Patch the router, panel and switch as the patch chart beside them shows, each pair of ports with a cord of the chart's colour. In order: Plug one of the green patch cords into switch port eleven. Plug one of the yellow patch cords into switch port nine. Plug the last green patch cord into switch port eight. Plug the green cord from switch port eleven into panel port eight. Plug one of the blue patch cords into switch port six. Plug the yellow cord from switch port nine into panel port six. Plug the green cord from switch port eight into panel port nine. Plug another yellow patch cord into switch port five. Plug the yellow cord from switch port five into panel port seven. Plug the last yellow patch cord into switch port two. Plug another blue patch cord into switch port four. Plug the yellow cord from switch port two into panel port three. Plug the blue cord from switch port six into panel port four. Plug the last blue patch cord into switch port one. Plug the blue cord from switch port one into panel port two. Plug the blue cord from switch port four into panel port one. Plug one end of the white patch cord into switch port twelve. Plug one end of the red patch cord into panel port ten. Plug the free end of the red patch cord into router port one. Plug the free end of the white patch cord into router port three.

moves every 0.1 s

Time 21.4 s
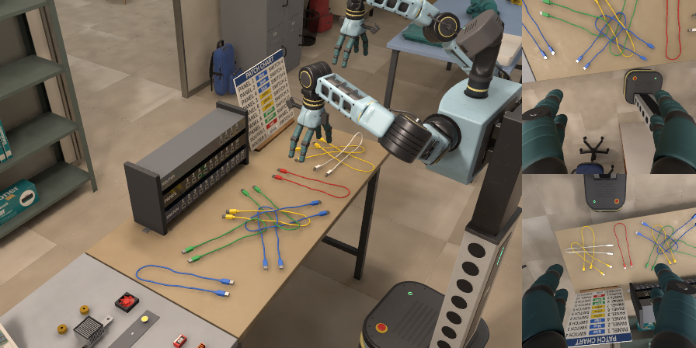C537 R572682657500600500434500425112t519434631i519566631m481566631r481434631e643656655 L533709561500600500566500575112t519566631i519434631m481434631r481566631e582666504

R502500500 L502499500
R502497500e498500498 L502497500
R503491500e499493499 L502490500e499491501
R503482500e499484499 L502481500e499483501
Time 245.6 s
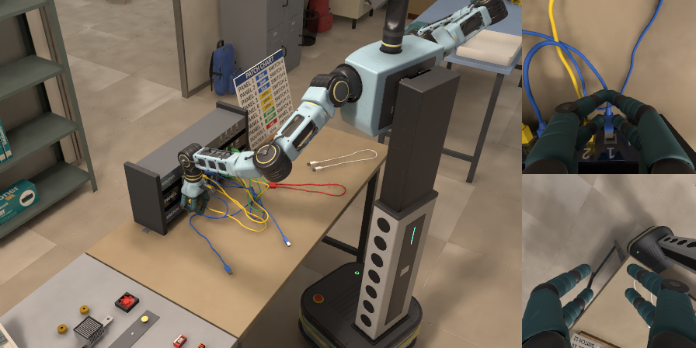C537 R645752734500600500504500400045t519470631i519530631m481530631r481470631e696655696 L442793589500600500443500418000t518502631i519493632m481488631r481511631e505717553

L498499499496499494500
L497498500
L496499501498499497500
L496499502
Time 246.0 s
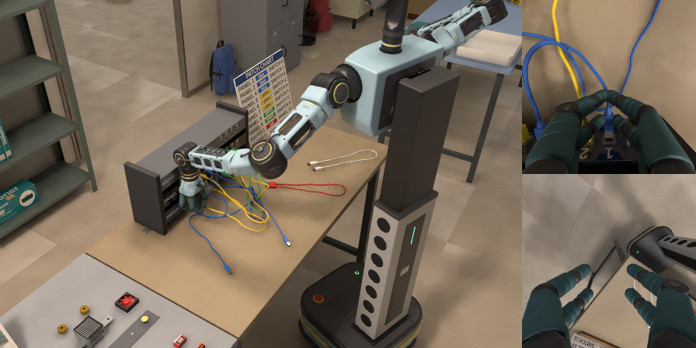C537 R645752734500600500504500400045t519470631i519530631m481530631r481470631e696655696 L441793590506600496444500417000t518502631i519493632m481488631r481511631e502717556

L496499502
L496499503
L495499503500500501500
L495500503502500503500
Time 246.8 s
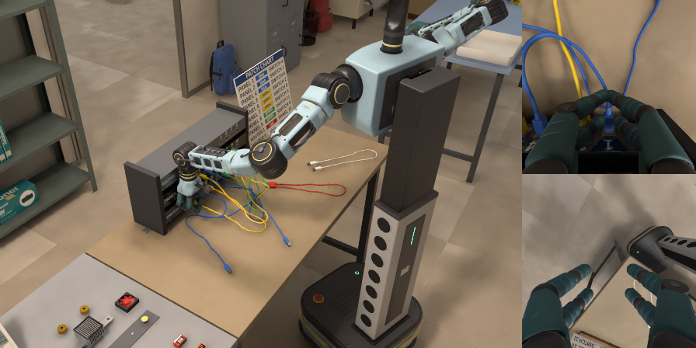C537 R645752734500600500504500400045t519470631i519530631m481530631r481470631e696655696 L438793591501600500444500417000t518502631i519493632m481488631r481511631e502718557

hold
hold
L496499503
L495499504
L494499505
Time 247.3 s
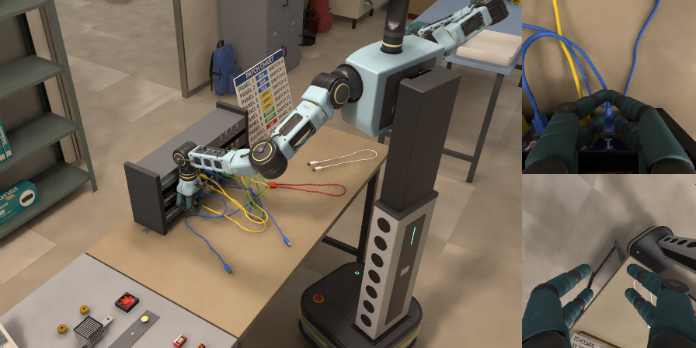C537 R645752734500600500504500400045t519470631i519530631m481530631r481470631e696655696 L438793591501600500444500417000t518502631i519493632m481488631r481511631e502718557

L493499505
hold
hold
L498500502
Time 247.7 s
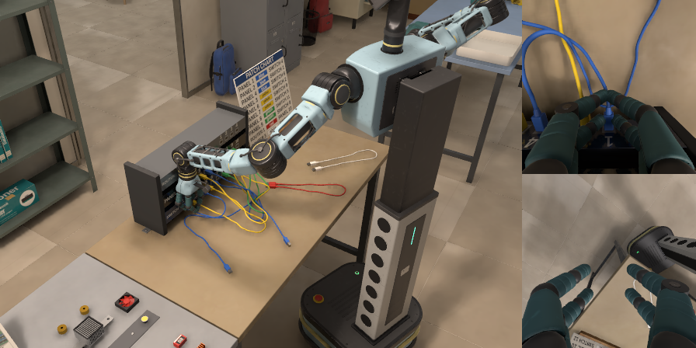C537 R646752734500600500504500400045t519470631i519530631m481530631r481470631e696655696 L437793592501600500444500417000t518502631i519493632m481488631r481511631e501718558

L499500501
L500499500
hold
hold
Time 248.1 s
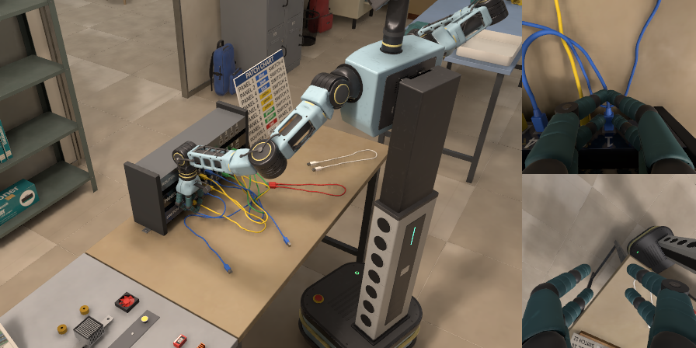C537 R645752734500600500504500400045t519470631i519530631m481530631r481470631e696655696 L437793592500600500444500417000t518502631i519493632m481488631r481511631e502718557

hold
hold
Le498496499
Le495489496
Lt500471478i500542463m500541469r500459468
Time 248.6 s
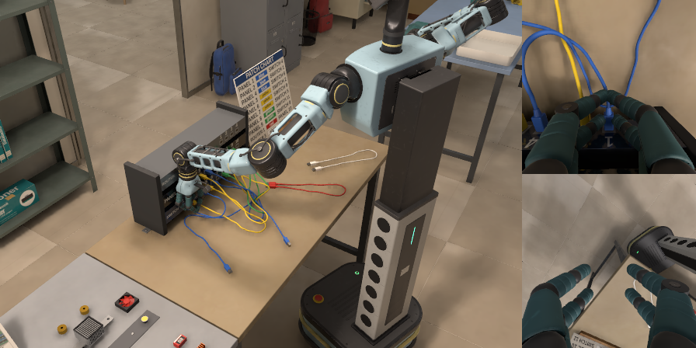C537 R645752734500600500504500400045t519470631i519530631m481530631r481470631e696655696 L437793592500600500444500417000t518502631i519493632m481488631r481511631e501717557

L500500500t500487489i500526481m500526484r500474484
L503495499t500512498i500496496m500500497r500501497
L509484497t500520500i500480499m500485500r500515500
L519470492t500522501i500476500m500483500r500517500
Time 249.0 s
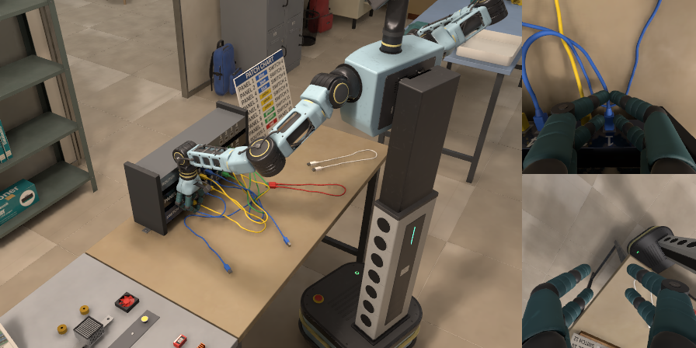C537 R645752734500600500504500400045t519470631i519530631m481530631r481470631e696655696 L438791592500600500444500417004t518511630i519491629m481486630r481514630e501714555

L534458486m500484502r500516501e524483463
L547455481500496500500i500491501m500493501r500507501e538491460
L555461477500484499500e551504464
L557474477500469499500m500501500r500499500
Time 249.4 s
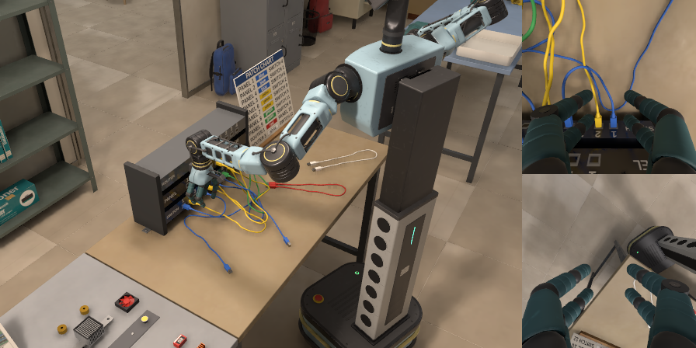C537 R645752734500600500504500400045t519470631i519530631m481530631r481470631e696655696 L451777586499600501449500414039t518527631i519472631m481472631r481528631e513711542

L555492481500452499500i500501500
L552507485500442499500
L550516489500436499500
L549519491500434499500
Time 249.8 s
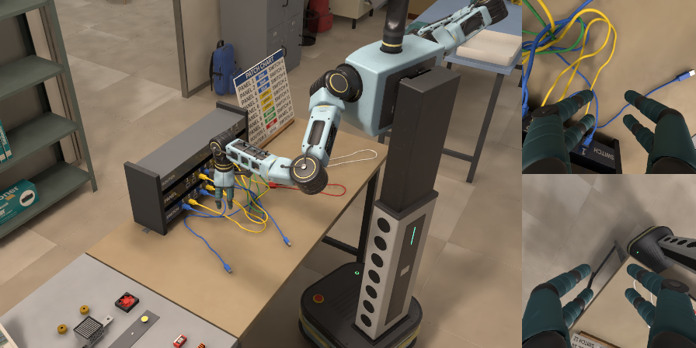C537 R645752734500600500504500400045t519470631i519530631m481530631r481470631e696655696 L470777581499600500509500400038t518527631i519473631m481473631r481527631e533718537

L549520492500434499500
L549520491500434499500
L548520492501434499500
L548519492501434499500
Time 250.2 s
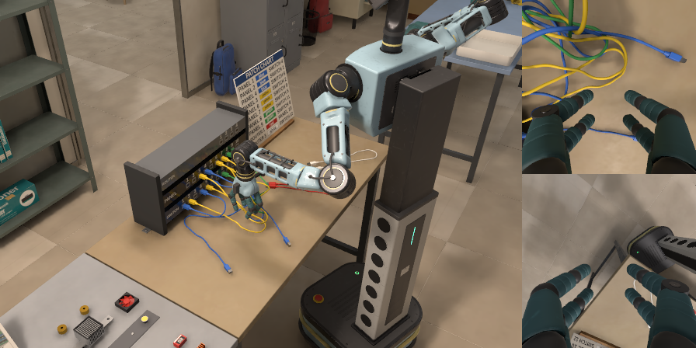C537 R645752734500600500504500400045t519470631i519530631m481530631r481470631e696655696 L487783578499600500577501436038t518527631i519473631m481473631r481527631e554726542

L547520492500435499500
L548521492500436499500
L550523492500438499500
L549524492500447499500e558493536
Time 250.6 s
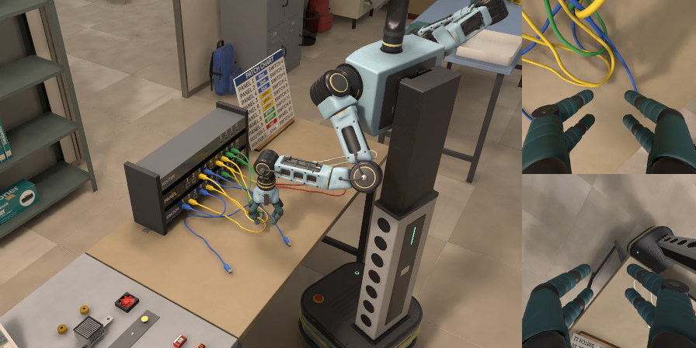C537 R645752734500600500504500400045t519470631i519530631m481530631r481470631e696655696 L504791575500600500600500509038t518527631i519473631m481473631r481527631e577730554

L542524493500466500500e544487524
L531520494500483500500e527484507
L517513496
hold
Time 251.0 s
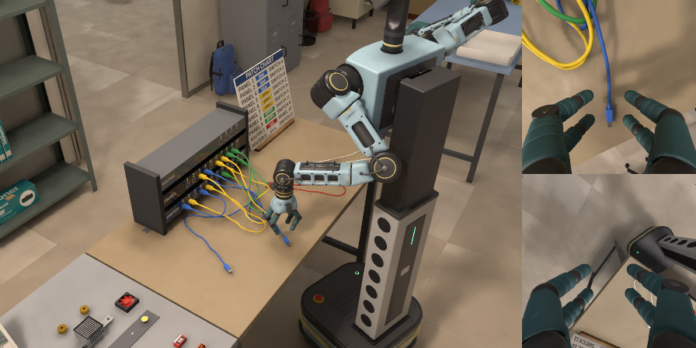C537 R646752734500600500504500400045t519470631i519530631m481530631r481470631e696655696 L516798573499600500592501539038t518527631i519473631m481473631r481527631e589725560

hold
hold
hold
hold
hold
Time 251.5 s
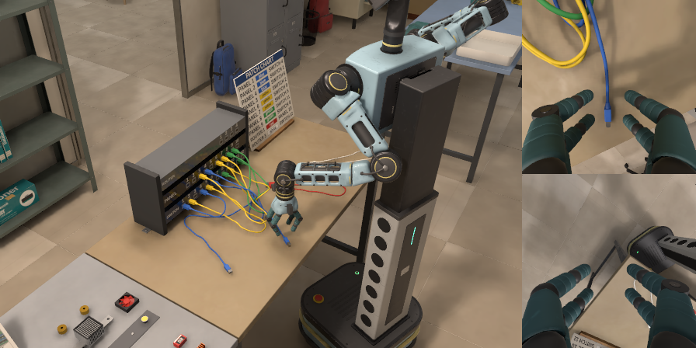C537 R645752734500600500504500400045t519470631i519530631m481530631r481470631e696655696 L516798573500600500592500539038t518527631i519473631m481473631r481527631e589725560

L498501499
hold
hold
L499500500
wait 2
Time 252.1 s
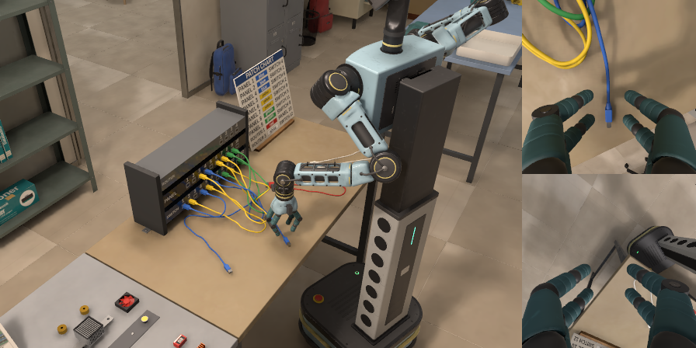C537 R645752734500600500504500400045t519470631i519530631m481530631r481470631e696655696 L516798573500600500592500539038t518527631i519473631m481473631r481527631e589725560

Lt500487500i500511500m500511500r500489500
Lt500482499m500513499r500488499
Lt500481499i500511500m500513499r500487499
Lt500488499i500512499m500513498r500487498
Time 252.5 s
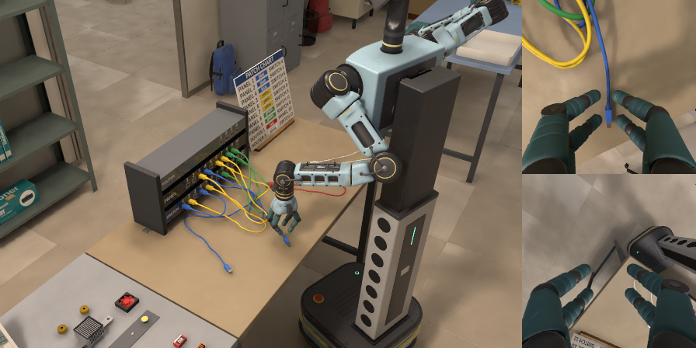C537 R645752734500600500504500400045t519470631i519530631m481530631r481470631e696655696 L516798573500600500592500539010t518509630i519483631m481484631r481516630e589725560

Li500512498m500513497r500487498
Li500511498m500511498r500489498
Lm500507498
hold
hold
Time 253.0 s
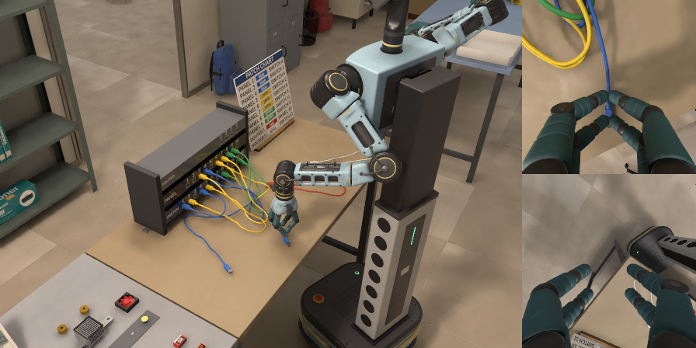C537 R645752734500600500504500400045t519470631i519530631m481530631r481470631e696655696 L516798573500600500592500539000t518506630i519493630m481494629r481507629e589725560

L501505497504499489500
L501509496508498481500
L500512496507498482500
L499511497504499489500
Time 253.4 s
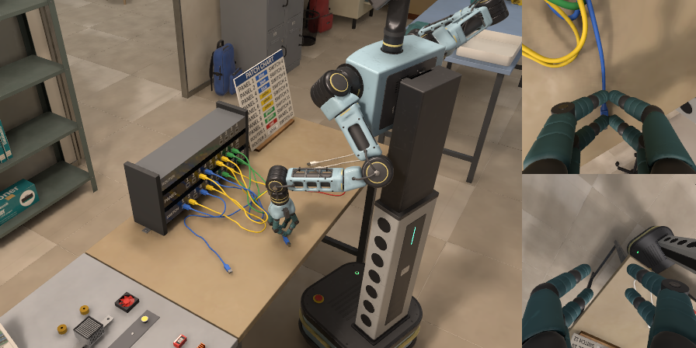C537 R646752734500600500504500400045t519470631i519530631m481530631r481470631e696655696 L517801573515599507590484540000t518507630i519493630m481494629r481507630e581729557

L500508499
L500505500
L498502500
L496502498
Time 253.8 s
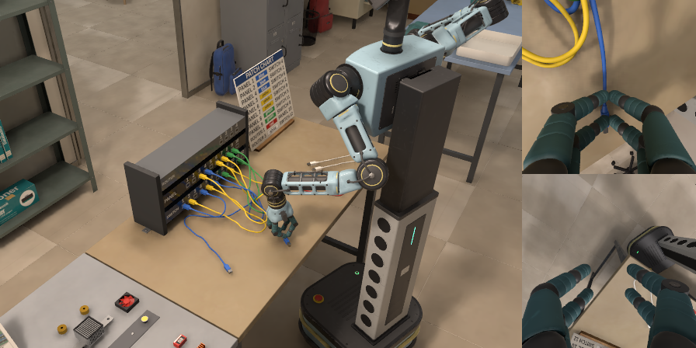C537 R646752734500600500504500400045t519470631i519530631m481530631r481470631e696655696 L517802572519598508589480540000t518507630i519493630m481494629r481507630e579730557

L494502497502500498500
L492502496503500495500r500496498
L491502496503500493500
L491503496503500493500
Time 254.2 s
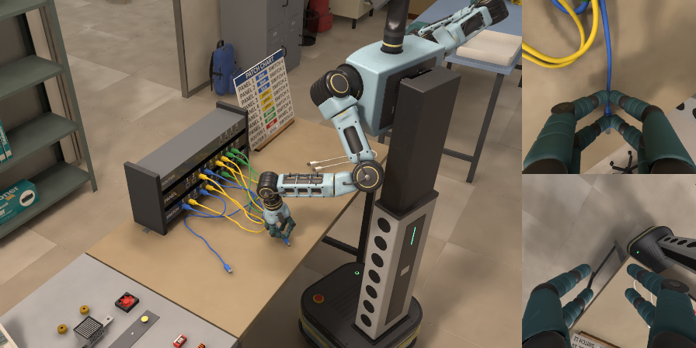C537 R646752734500600500504500400045t519470631i519530631m481530631r481470631e696655696 L515803571523597510588475540000t518507630i519493630m481496628r481508630e575732556

L493504496
L494504497r500493497
L495504497498502502500r500489496
L496505498495504504500r500486494
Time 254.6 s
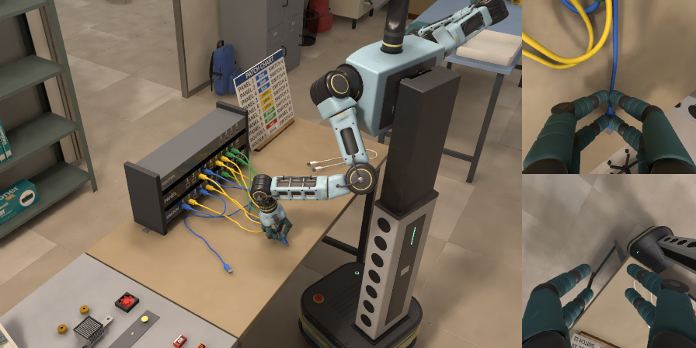C537 R646752734500600500504500400045t519470631i519530631m481530631r481470631e696655696 L513803571527596511588471539000t518507630i519493630m481494629r481505628e571733555

L499505500489507508500r500487494
L502504502484509512500m500506498r500489495
L504504503480509514500m500506498r500492497
L503504503479508514500m500506498r500495499
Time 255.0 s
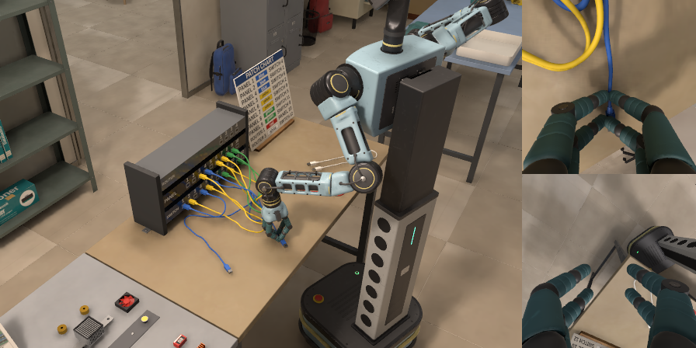C537 R646752734500600500504500400045t519470631i519530631m481530631r481470631e696655696 L513804571516598493593488534000t518506630i519493630m481490631r481501627e575731555

L502504502481505508500r500498500
L500503501484501503500r500501501
L499502500486499498500r500504502
L499501499487498497500t500498499i500504498
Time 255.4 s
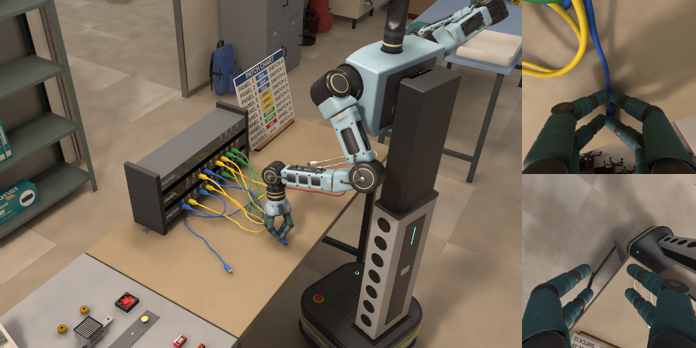C537 R646752734500600500504500400045t519470631i519530631m481530631r481470631e696655696 L513804571509596472595500531000t518506630i519493630m481490631r481503628e575733557

L499502498490498497500i500505498r500501500
Lt501497499i500504498r500498499
Lt501496499i500503499
Lt501495499
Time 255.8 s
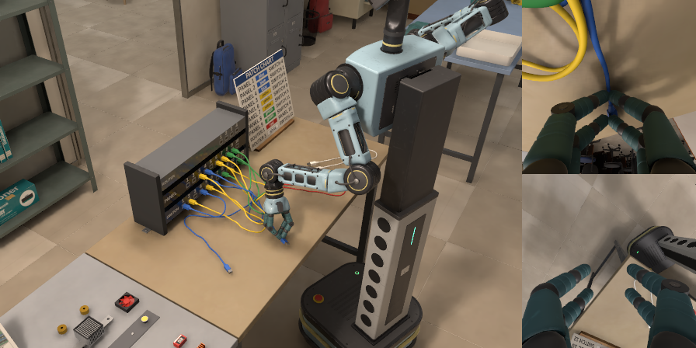C537 R646752734500600500504500400045t519470631i519530631m481530631r481470631e696655696 L513804571512593464594500533000t519506630i519493630m481493630r481506629e572735558

hold
Lt500495500i500503499
L499503498
Lt499495499
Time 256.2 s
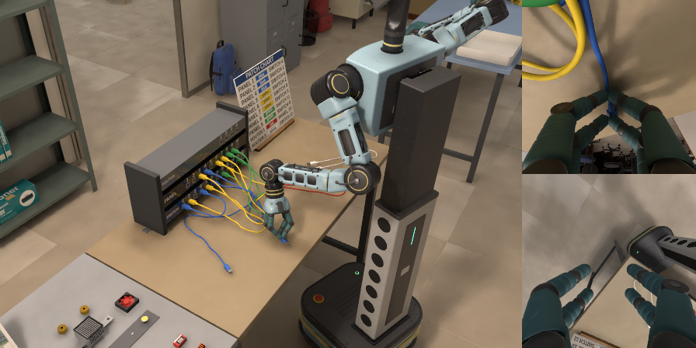C537 R646752734500600500504500400045t519470631i519530631m481530631r481470631e696655696 L513804571512593465594500533000t519505631i519492630m481493630r481506629e572735558

Lm500499501r500501501
Lt498497498m500489501r500512502
Lt499499497m500489501
Lt499500497m500489501r500511501
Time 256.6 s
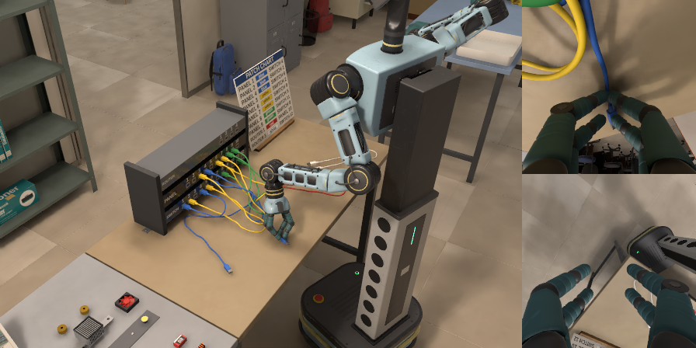C537 R646752734500600500504500400045t519470631i519530631m481530631r481470631e696655696 L513804571512593464594500533000t518504630i519492630m481489631r481510631e572735558

Lt501500499i500506498m500494500r500507500
Li500508498
Lt501499501i500509498
Li500511497
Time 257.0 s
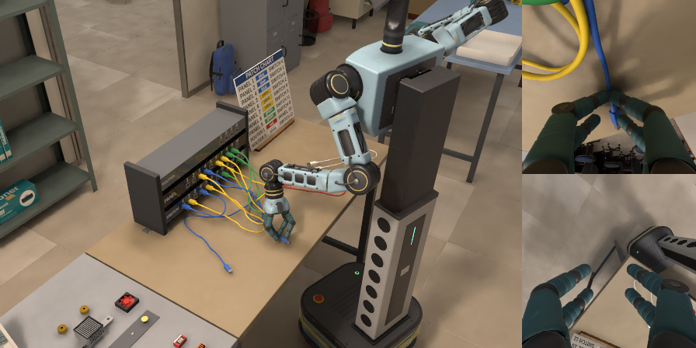C537 R645752734500600500504500400045t519470631i519530631m481530631r481470631e696655696 L513804571512593464594501533000t518506629i519494629m481481631r481519631e572735558

Li500511496
Li500512495
Li500505497
Lt501497499i500502498
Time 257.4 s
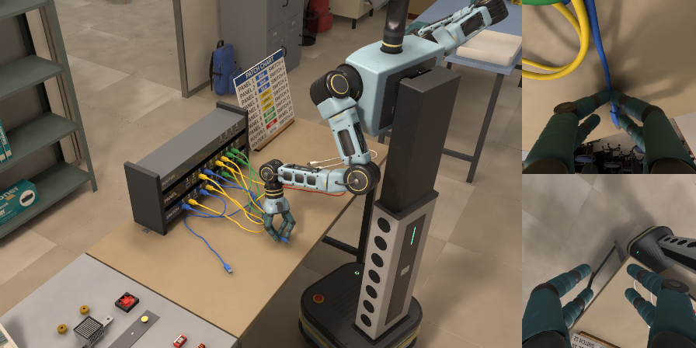C537 R645752734500600500504500400045t519470631i519530631m481530631r481470631e696655696 L513804571512593464594501533000t518507630i519495630m481480631r481520631e572735558

Lt501496499i500501499
Lt501495499
Li500502499
hold
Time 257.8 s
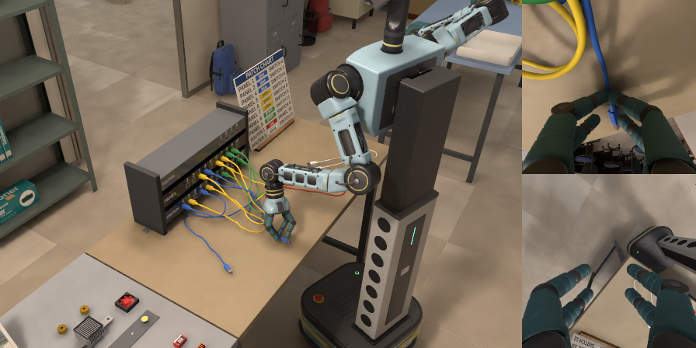C537 R646752734500600500504500400045t519470631i519530631m481530631r481470631e696655696 L513804571512593464594500533000t519505630i519493630m481480631r481520631e572735558

hold
hold
L500505498513498504500t500497501i500503501m500505500r500495500
L501507496525496508500
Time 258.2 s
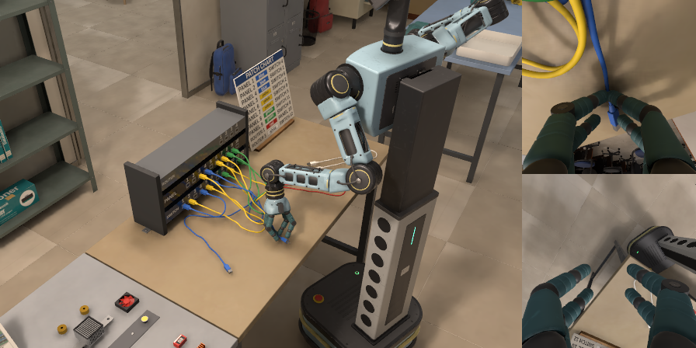C537 R646752734500600500504500400045t519470631i519530631m481530631r481470631e696655696 L513804571511595471594500534000t518504631i519492631m481482631r481518631e573734558

L502507496529496510500
L501507496523497509500t501496500i500505500m500505500r500495500
L500506498513498506500m500505500r500501500
L499504499i500507499m500505500
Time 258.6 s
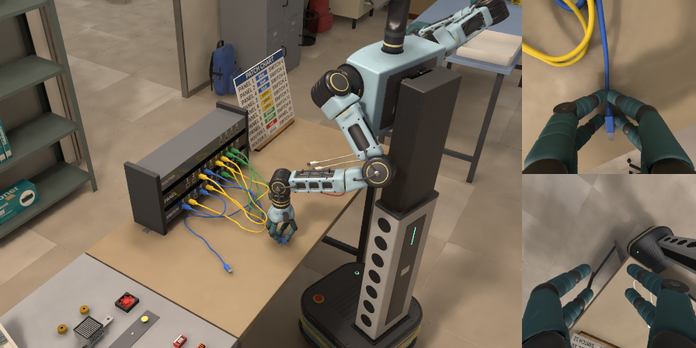C537 R646752734499600500504500400045t519470631i519530631m481530631r481470631e696655696 L514805570502600496593500537000t518504632i519492632m481487631r481515631e583727556

Lm500505500
Li500508499m500505500
Lt500496498i500505498m500501499r500498499
Lt500484492i500522488m500518491r500480492
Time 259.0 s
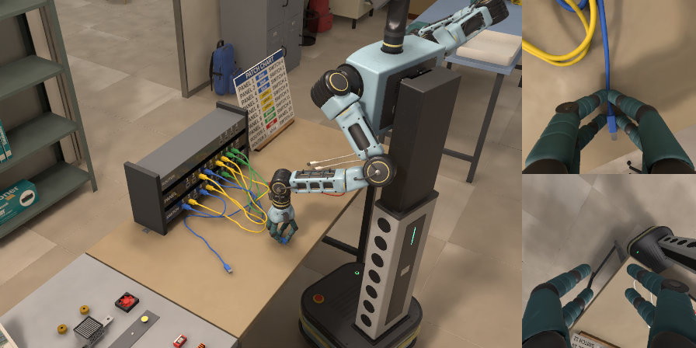C537 R646752734500600500504500400045t519470631i519530631m481530631r481470631e696655696 L514805570501600498593500537000t518504633i519493633m481490631r481517631e584727556

Lt500473482i500537472m500533477r500464479
Lt500466474i500545459m500541465r500456467
Lr500458468
hold
Lt500468475i500544460m500540466r500460469
Lt500479485i500533475m500530479r500469481
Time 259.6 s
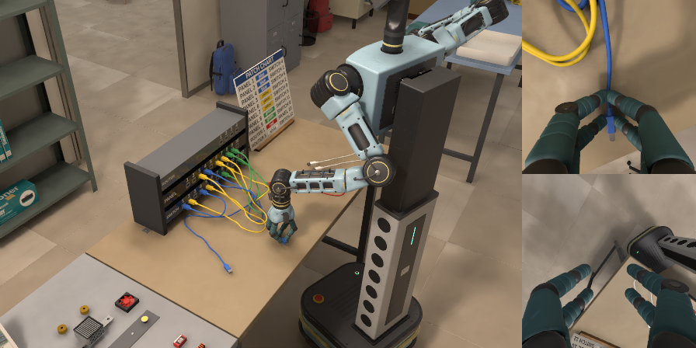C537 R646752734500600500504500400045t519470631i519530631m481530631r481470631e696655696 L514805570501600497593500538000t518503632i519494632m481492630r481513630e584727556

Lt500504496i500505493m500505495r500493495
Lt500520500i500482499m500484501r500512501
Lt500524500i500477500m500481501r500515501
Lt500522501i500476501m500479501r500517501
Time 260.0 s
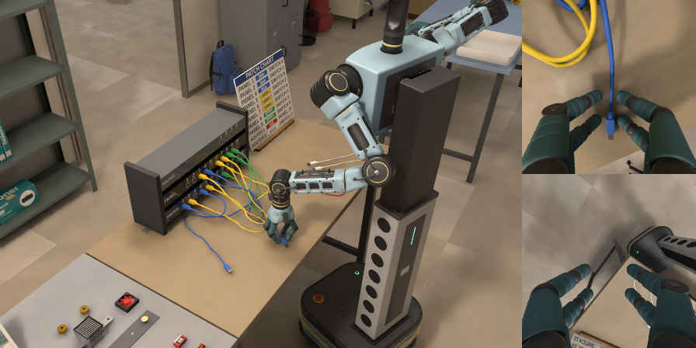C537 R645752734500600500504500400045t519470631i519530631m481530631r481470631e696655696 L514806570501600497593500538023t518520630i519480630m481479631r481522631e584727556

Lt500517501i500486501m500489501r500509501
Lt501510500i500491500m500497500r500503500
Lt501507500
Lt500495499i500508499m500509498r500491498
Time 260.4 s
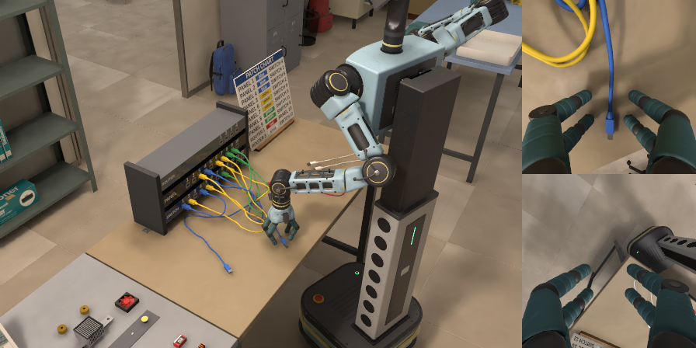C537 R646752734500600500504500400045t519470631i519530631m481530631r481470631e696655696 L514806570501600497593500537046t519533630i519471630m481472631r481528631e584727556

Lt500481496i500525493m500524492r500476493
Lt500469490i500541482m500538482r500462482
L499500500t500471488i500539478m500537479r500463479
L499495500t500512504i500483505m500483505r500517505
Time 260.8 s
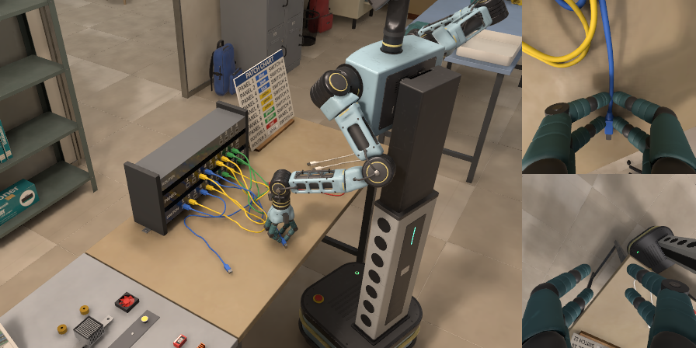C537 R645752734500600500504500400045t519470631i519530631m481530631r481470631e696655696 L514806570501600497593500537001t519512626i519494624m481489626r481512627e584727556

L499491500t499518506i500474508m500479506r500520505
L500487499t499521506i500470508m500476506r500523505
L500485499t500509502i500485503m500488502r500512502
L500485499t500501500i500497500m500498500r500502500
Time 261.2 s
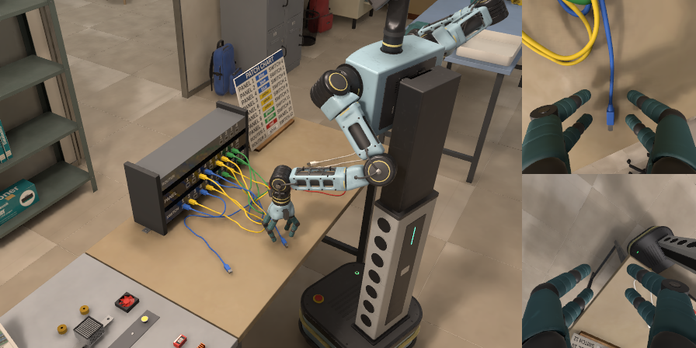C537 R645752734500600500504500400045t519470631i519530631m481530631r481470631e696655696 L514801570501600497593500537045t518530632i519469632m481469632r481531632e584726556

L499488500t500497499i500503499m500503499r500497499
L499492500r500496500
Lt500498500i500502500m500502500
hold
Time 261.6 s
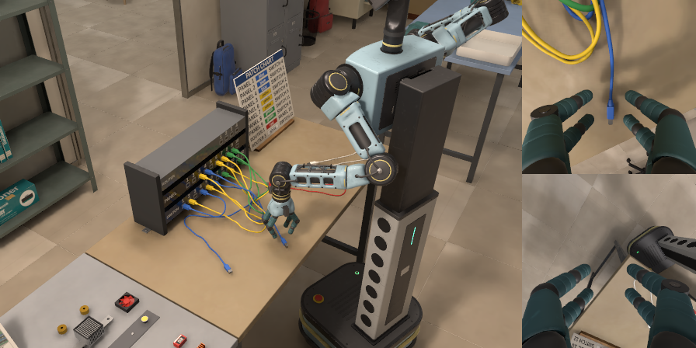C537 R645752734500600500504500400045t519470631i519530631m481530631r481470631e696655696 L514798570501600497593500538039t518527631i519472631m481472631r481527631e585725555

Li500501500m500501500r500499500
hold
Lt500492500i500508500m500508500r500492500
Lt500481499i500511500m500513499r500487499
Lt500481499i500511500m500513499r500487499
Lt500485498i500512499m500513498r500487498
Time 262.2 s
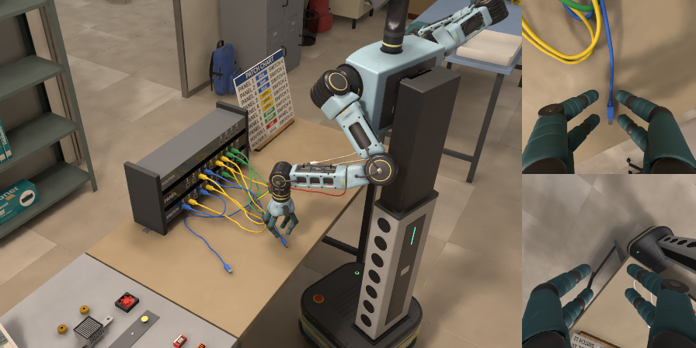C537 R645752734500600500504500400045t519470631i519530631m481530631r481470631e696655696 L514798570501600497593500538015t518512631i519481631m481482631r481518631e585725555

Lt500493499i500512498m500513497r500487497
Li500512498m500512497r500488497
Lr500492498
Lm500505499
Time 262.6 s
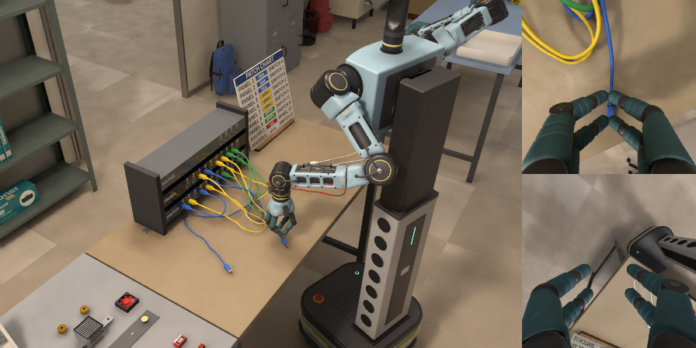C537 R645752734500600500504500400045t519470631i519530631m481530631r481470631e696655696 L514798570501600497593500538000t518506630i519492630m481493629r481506629e585725555

hold
hold
Le496494491
Le490487479
Le484480468
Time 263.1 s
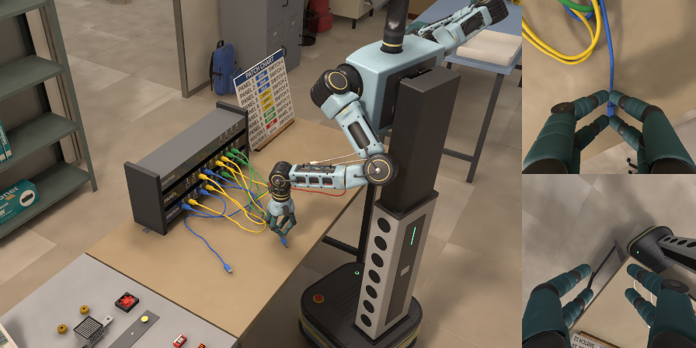C537 R645752734500600500504500400045t519470631i519530631m481530631r481470631e696655696 L513798570501600497593501537000t518506630i519493630m481494629r481507629e584723553

L500501499e481477465
L501504499499501507500e499481483
L501508500497502518500
L501509501496502520500
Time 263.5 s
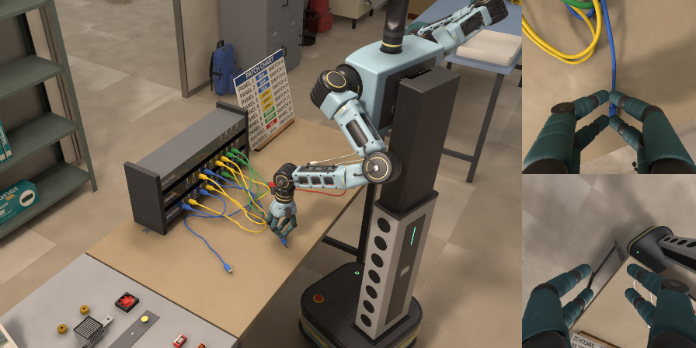C537 R645752734500600500504500400045t519470631i519530631m481530631r481470631e696655696 L513800570489599495592512536000t518506630i519493630m481494629r481507629e582717546

L501509502
L501508501
L499507500
L500504500
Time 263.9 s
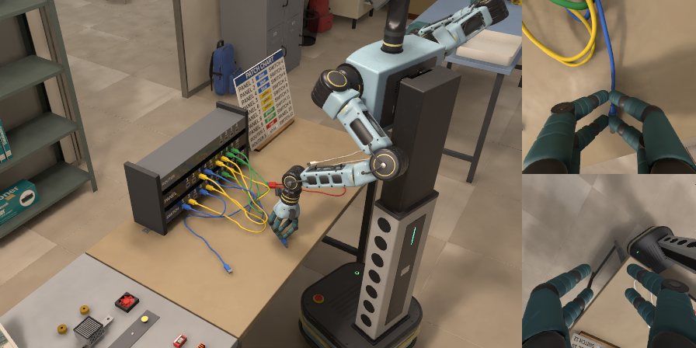C537 R646752734500600500504500400045t519470631i519530631m481530631r481470631e696655696 L514802571482598493592520535000t518506630i519493630m481493629r481506629e587716549

L502502500r500496499
L505502501500500502500r500497499
L507502502499500505500
L507503503498500507500
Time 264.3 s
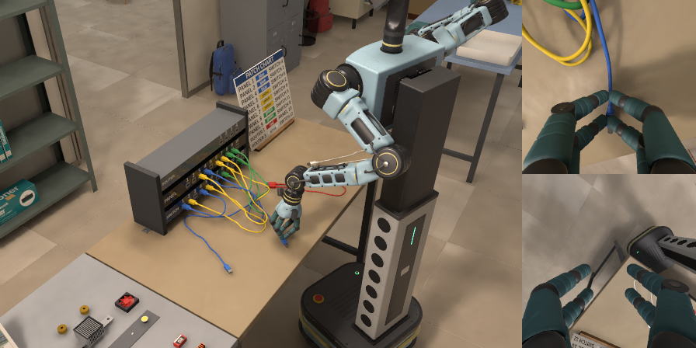C537 R645752734500600500504500400045t519470631i519530631m481530631r481470631e696655696 L515803571478597492591523535000t518506630i519493630m481492630r481504628e590715550

L508503503497500507500
L507504503498500505500
L506504502
L504504501500498499500m500506498
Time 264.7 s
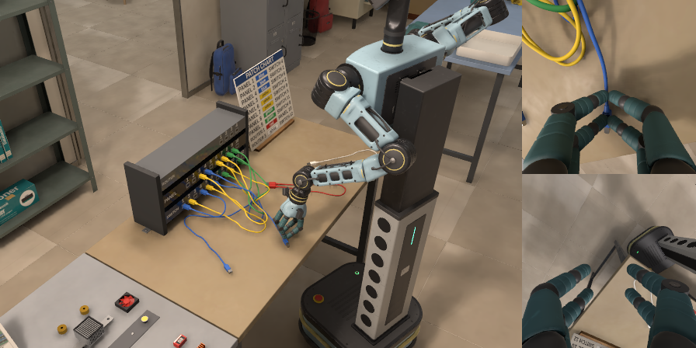C537 R646752734500600500504500400045t519470631i519530631m481530631r481470631e696655696 L518803572473596489589529534000t518506630i519493630m481492630r481505629e594714555

L503504501499496495500m500511495
L500505501499493488500m500515493
L498506500498491481500m500516492e477531504
L495506499497490476500m500516492e468539505
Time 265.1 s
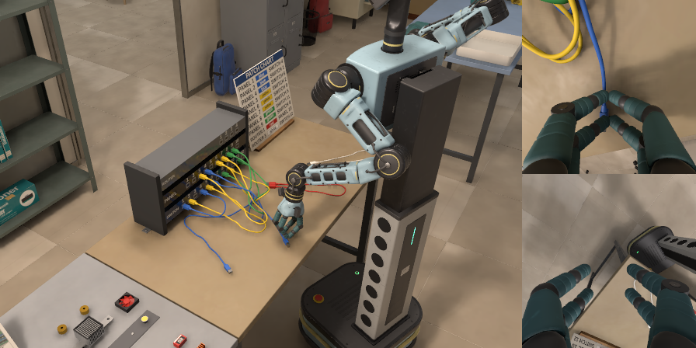C537 R646752734499600500504500400045t519470631i519530631m481530631r481470631e696655696 L518804572487598485590518541000t518506630i519493630m481497627r481508630e591718555

L495507499495491474500
L494504499492494478500m500508497
L496502499490498485500m500500501
L498502499488501490500m500497502
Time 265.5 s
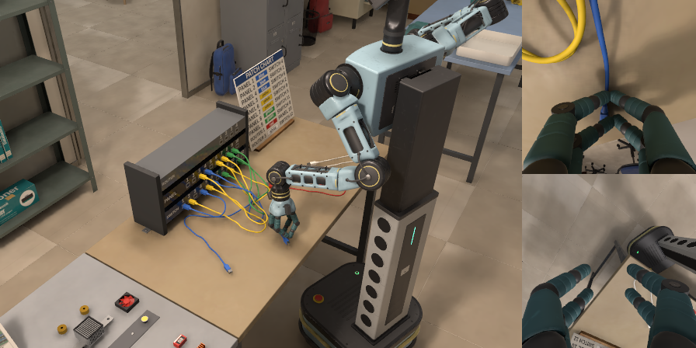C537 R645752734500600500504500400045t519470631i519530631m481530631r481470631e696655696 L517804572511597477589501546000t518507630i519495628m481500626r481511631e579730557

L500501499487502492500m500497502
L500502498489501494500
hold
hold
